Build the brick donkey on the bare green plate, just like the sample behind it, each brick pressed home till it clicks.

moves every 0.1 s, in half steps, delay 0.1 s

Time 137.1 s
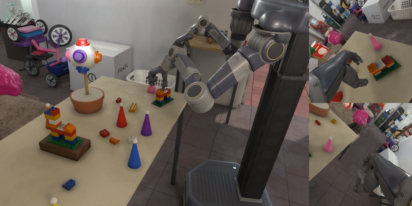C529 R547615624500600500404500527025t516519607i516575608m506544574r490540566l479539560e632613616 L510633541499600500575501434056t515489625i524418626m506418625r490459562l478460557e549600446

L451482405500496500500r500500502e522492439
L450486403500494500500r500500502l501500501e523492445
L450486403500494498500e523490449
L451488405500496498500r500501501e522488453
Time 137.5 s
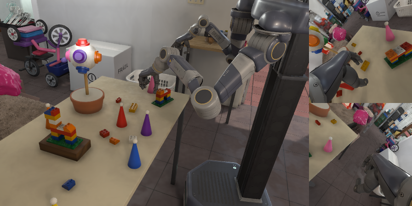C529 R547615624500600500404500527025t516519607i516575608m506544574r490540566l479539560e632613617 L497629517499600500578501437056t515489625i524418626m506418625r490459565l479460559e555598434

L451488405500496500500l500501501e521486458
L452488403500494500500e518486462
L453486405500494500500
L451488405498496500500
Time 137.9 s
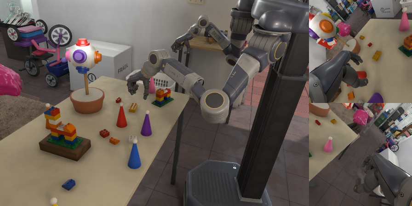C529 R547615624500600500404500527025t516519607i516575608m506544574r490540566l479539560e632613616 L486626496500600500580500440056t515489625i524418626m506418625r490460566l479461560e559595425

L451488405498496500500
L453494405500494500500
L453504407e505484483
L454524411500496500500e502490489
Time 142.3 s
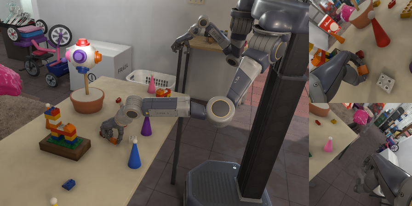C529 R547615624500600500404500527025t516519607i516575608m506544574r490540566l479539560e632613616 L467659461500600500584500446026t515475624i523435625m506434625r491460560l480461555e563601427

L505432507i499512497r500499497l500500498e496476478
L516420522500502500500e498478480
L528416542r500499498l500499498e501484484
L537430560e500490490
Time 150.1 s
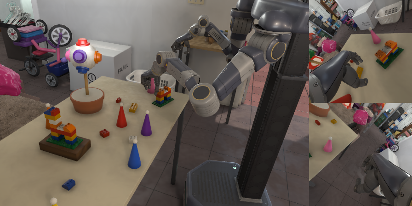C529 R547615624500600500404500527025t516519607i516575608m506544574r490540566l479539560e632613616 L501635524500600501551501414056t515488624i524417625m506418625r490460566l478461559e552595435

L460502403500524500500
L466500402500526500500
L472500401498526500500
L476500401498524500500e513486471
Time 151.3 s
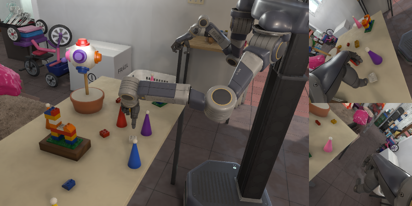C529 R547615624500600500404500527025t516519607i516575608m506544574r490540566l479539560e632613616 L487644464500600500502500400056t515488624i524417625m506418625r490460566l478461559e558589421

L502540487
L502528498
L500516500
L500508500
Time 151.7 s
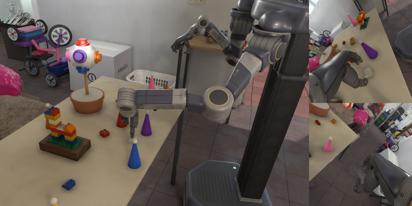C529 R547615624500600500404500527025t516519607i516575608m506544574r490540566l479539560e632613617 L487650463500600500501500400056t515488624i524417625m506418625r490460566l478461559e557591423

L502504500
hold
L502500500
hold
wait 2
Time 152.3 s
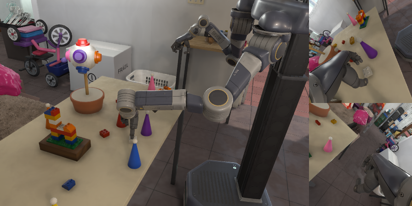C529 R547615624500600500404500527025t516519607i516575608m506544574r490540566l479539560e632613617 L487651463500600500501500400056t515488624i524417625m506418625r490460566l478461559e557591423

hold
hold
L502498502
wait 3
L502520500t500495500i499505500m500505500
L502540500
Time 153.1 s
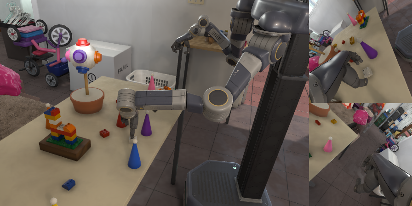C529 R547615624500600500404500527025t516519607i516575608m506544574r490540566l479539560e632613617 L487651463500600500501500400056t515488624i524417625m506418625r490460566l478461559e557592424

L502540500t500495500i500505500m500505500
L502530500t500496500i500505500m500505500
L502520500t500496500i500505500m500505500
L502510500i500505500m500505500
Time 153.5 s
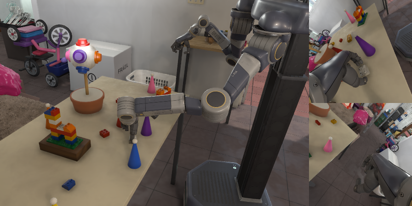C529 R547615624500600500404500527025t516519607i516575608m506544574r490540566l479539560e632613617 L487659463500600500501500400044t515483624i524424625m506424625r490460566l478461559e557594426

L502502500t500496500i500505500m500505500
Lt500496500i500504500m500505500
Lt500496500i500505500m500505500
Lt500496500i500505500m500505500
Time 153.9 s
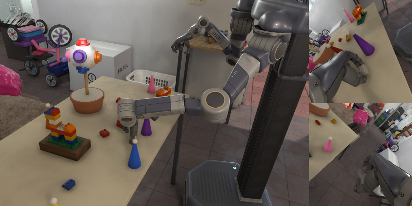C529 R547615624500600500404500527025t516519607i516575608m506544574r490540566l479539560e632613617 L487660463500600500501500400033t515478624i524430625m506431625r490460566l478461559e557595427

Lt500496500i500505500m500505500
Lt500501500i500505500m501500500
Lt500492498i500503499m500503498r500500499
Lt501484496i499506498m500506497r500500497l501500498
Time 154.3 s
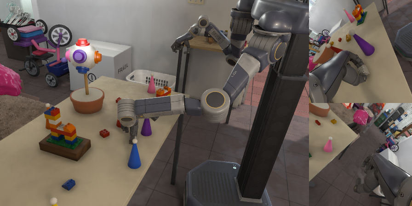C529 R547615624500600500404500527025t516519607i516575608m506544574r490540566l479539560e632613617 L487660464500600500501500400030t515478625i524434626m507433625r490460566l478461559e557595427

Lt502476493i499508497m499509496
Lt502478494r500500497l501499497
Li499510497m499510496r500500497
L502486500l501500498
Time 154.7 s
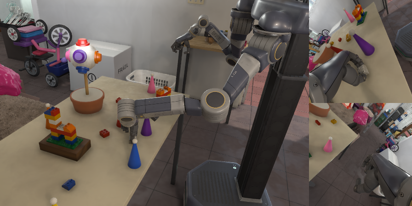C529 R547615624500600500404500527025t516519607i516575608m506544574r490540566l479539560e632613617 L487660463500600500501500400026t515475624i524434625m506434625r490460563l479460557e557595427

L503472504m500510497r500500497l500500498
L503458518500496500500e504488487
L504450536500490500500r500500497l500500498e505488485
L505450560500482500500e508496490
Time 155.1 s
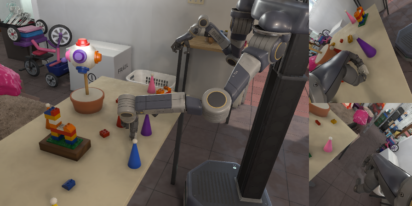C529 R547615624500600500404500527025t516519607i516575608m506544574r490540566l479539560e632613616 L487653466500600500503500400026t515475624i524434625m506434625r490460560l479460554e558593424

L507454582500476500500r500499498l500499498e506504497
L508462592502474500500e501506504
L509470596502474500500e494504511
L511476596500474500500i498510497r500499499l500499499e488502514
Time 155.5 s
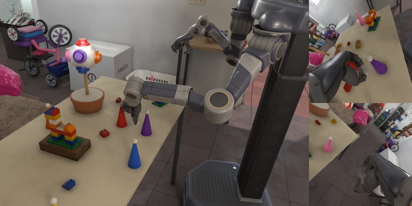C529 R547615624500600500404500527025t516519607i516575608m506544574r490540566l479539560e632613616 L488644484500600500521500402026t515475624i524434625m507434625r490459558l478459552e558593424

L515478595500474500500e485502517
L519476596502474502500e483500519
L525474595502474502500r499499499l500500499
L531474592500474500500
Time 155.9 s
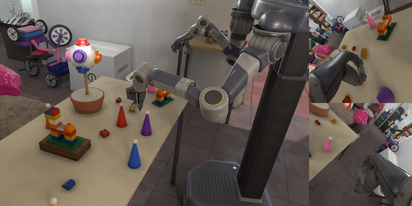C529 R547615624500600500404500527025t516519607i516575608m506544574r490540566l479539560e632613616 L491639506500600500539500408026t515475624i523434625m506434625r490458557l478458552e555593428

L536476589500474500500
L542478586502474500500
L548478585502474500500e475500541
L553478582500472500500e472498550
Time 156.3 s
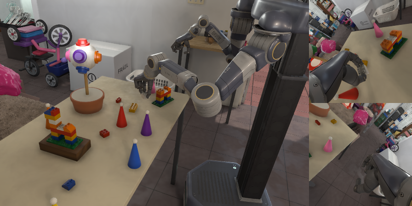C529 R547615624500600500404500527025t516519607i516575608m506544574r490540566l479539560e632613616 L501634528500600500558500419026t515475624i523434625m506434625r490458556l478458551e549593436

L555478580500472500500e472500558
L552484576502474500500
L547492571502478500500
L540504556500482500500
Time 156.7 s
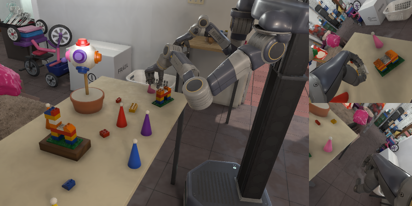C529 R547615624500600500404500527025t516519607i516575608m506544574r490540566l479539560e632613616 L511631543500600500571500430026t515475624i523434625m506434625r490458556l478458551e544594450

L530514541500484500500
L518522521
L507524505
L502516498
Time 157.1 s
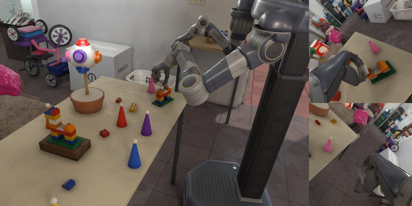C529 R547615624500600500404500527025t516519607i516575608m506544574r490540566l479539560e632613616 L516634551500600500577500437026t515475624i523434625m506434625r490458556l478458551e544597457

L502510498e500498498
L502506500
L502502498
hold
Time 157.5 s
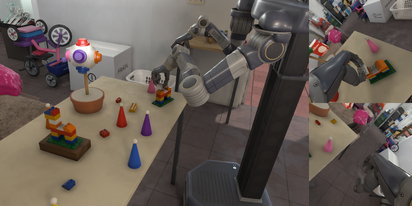C529 R547615624500600500404500527025t516519607i516575608m506544574r490540566l479539560e632613616 L516637551500600500577500436026t515475624i523434625m506434625r490458556l478458551e545597456

hold
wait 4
L501498496
hold
L502500498
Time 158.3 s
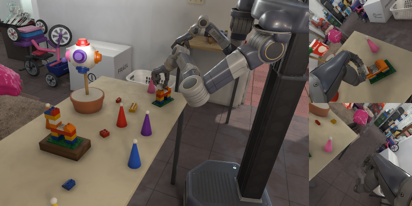C529 R547615624500600500404500527025t516519607i516575608m506544574r490540566l479539560e632613616 L516637551500600500577500436026t515475624i523434625m506434625r490458556l478458551e545597456

hold
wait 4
L502504498
L504508497500502502500
L502508498
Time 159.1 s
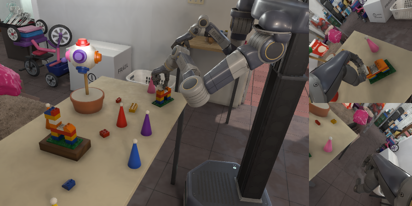C529 R547615624500600500404500527025t516519607i516575608m506544574r490540566l479539560e632613616 L516638551499600500577500436026t515475624i523434625m506434625r490458556l478458551e545597456

L502504498500502502500
L502502500
L504500499
L502500500
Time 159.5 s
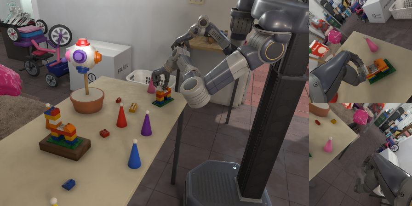C529 R547615624500600500404500527025t516519607i516575608m506544574r490540566l479539560e632613616 L517639551499600500576501435026t515475624i523434625m506434625r490458556l478458551e545598456

L498500500
L500504498
L503508495
L503512495
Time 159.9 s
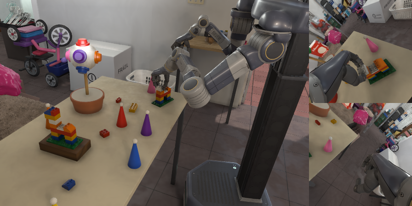C529 R547615624500600500404500527025t516519607i516575608m506544574r490540566l479539560e632613616 L516639551498600501576502435026t515475624i523434625m506434625r490458556l478458551e546598456

L504516497
L504516497
hold
hold
Rt500500501i500501502m500500501
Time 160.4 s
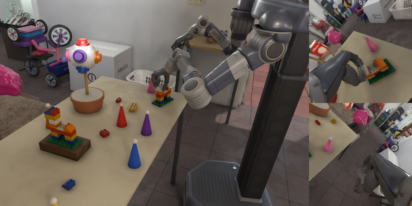C529 R547615624500600500404500527025t516519607i516575608m506544574r490540566l479539560e632613616 L516640551498600501576502435026t515475624i523434625m506434625r490458556l478458551e546599456

Rt501496508i500508510m500501512
Rt501486515i503519516m499510532
Rt499476516i503526514m499538547
Rt498475509i505520507m500559538
Rt501483502i505508502m501546520
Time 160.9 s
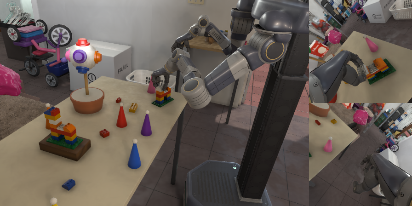C529 R547615624500600500404500527077t516496625i519602625m505575622r490540566l479539560e632613616 L516640551498600501576502435026t515475624i523434625m506434625r490458556l478458551e546599456

Rt499492498i505504499m501527502
Rm501512499
Rt498498499i501503499
hold
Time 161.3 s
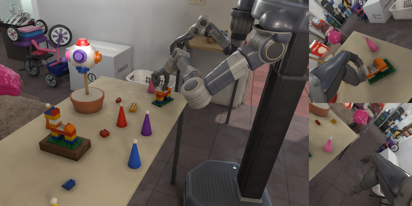C529 R547615624500600500404500527096t515489623i524606624m506604625r490540566l479539560e632613616 L516640551498600501576502435026t515475624i523434625m506434625r490458556l478458551e546599456

B505503501
B517510503
B530519505
B540526506
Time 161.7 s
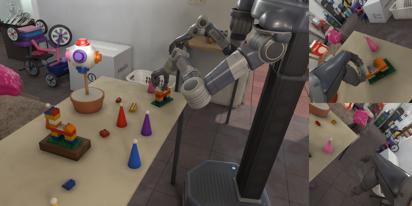C529 R543615622499600499404499526096t515488623i524606624m506606625r490540566l479539560e624613613 L513640549498600500577502436026t515475624i523434625m506434625r490458556l478458551e540599451

B545529507
B546529508
B542527507
B534522506
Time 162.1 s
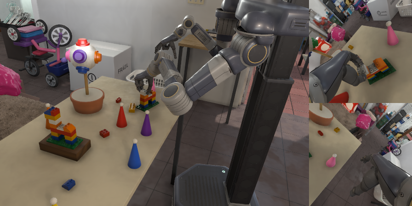C529 R518615608500600500403500524096t515488623i524606624m506606625r490540566l479539560e601613602 L489640534499600501578502437026t515475624i523434625m506434625r490458556l478458551e520599438

B523514504
B510506502
hold
hold
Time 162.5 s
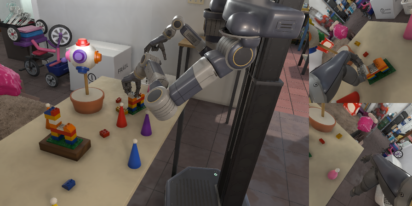C529 R508615602500600500403500523096t515488623i524606624m506606625r490540566l479539560e594613598 L480640528499600501579502438026t515475624i523434625m506434625r490458556l478458551e514599434

hold
hold
hold
hold
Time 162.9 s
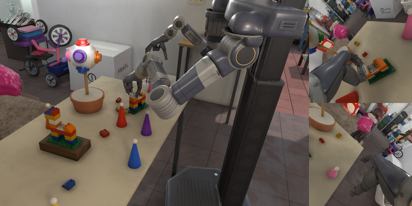C529 R509615603500600500403500523096t515488623i524606624m506606625r490540566l479539560e594613598 L481640529498600501579502438026t515475624i523434625m506434625r490458556l478458551e514599434

hold
hold
L502500500500500500500
hold
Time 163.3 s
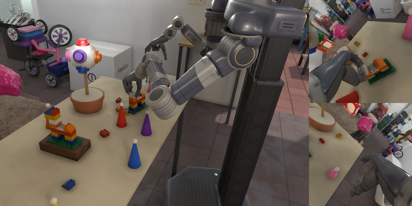C529 R509615603500600500403500523096t515488623i524606624m506606625r490540566l479539560e594613598 L481640529498600500579502438026t515475624i523434625m506434625r490458556l478458551e514599435

hold
L502500498
hold
hold
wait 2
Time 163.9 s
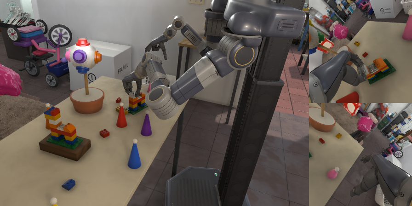C529 R509615603500600500403500523096t515488623i524606624m506606625r490540566l479539560e594613598 L481640529498600500579501438026t515475624i523434625m506434625r490458556l478458551e514599435

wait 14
Rt500514501i500488501m500491500 Lt501489498i500505499m500505498
Rt500516501i500485501m500487500 Lt500501500i500501500m500501500
Rt500509501i500487500m500487500 Lt500502500i500498500m500499500
Rt500505501i500496500m500494501 Lt500502500i500497500m500497500
Rt500503500m500499500 Lt500503500i500496500m500496500
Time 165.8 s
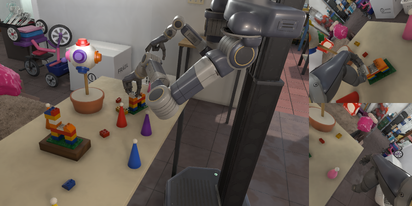C529 R509615603500600500403500523076t515500624i523591625m506593625r490540566l479539560e594613598 L481640529499600500579501438031t515478624i524432625m507432625r490458556l478458551e514599435

Rt500509500i500498500m500498500r500500499l500501499 L502498498t500507500i500492500m500490500r500501502l500501501
Rt500501500i500499500m500497500r499500500l500501500 Lt500511500i500488500m500487500r501503503l501503503
Lt500509500i500489500r500501506l501502505
Rr500500501l500500501 Lt500505500r500501504
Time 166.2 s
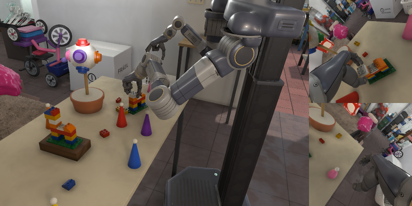C529 R509615603500600500403500523071t515505624i523590625m506591625r490540566l479540559e594613598 L481640529499600500579501438052t515487624i524421625m507420625r490460559l478461554e514599434

Lr500500503
Lr500500502l500499503
Lr500500502
Lr500500502l500500502
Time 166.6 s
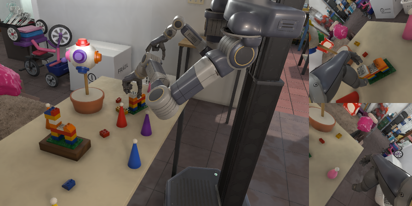C529 R509615603500600500403500523072t515503625i523590625m506590625r490540566l478539560e594613598 L481640529498600500579501438056t515489624i524418625m507418625r490460563l478460557e514599434

Lr500500502l500500501
Lr500500502
Lr500500502l501500501
R495500495
R484504491
R469510485498500500500 Ll500501501
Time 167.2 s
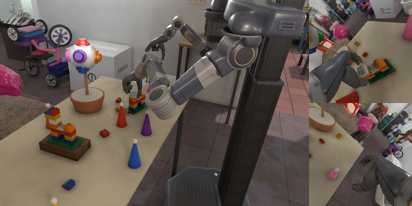C529 R507616602500600500403500523072t515503625i523590625m506590625r490540566l478539560e593613599 L481640529498600500579501438056t515489624i524418625m507418625r490460566l479460559e514599434

R453514478496500501500
R438520470494500501500
R423524465492500503500
R416526462492500503500e441494511
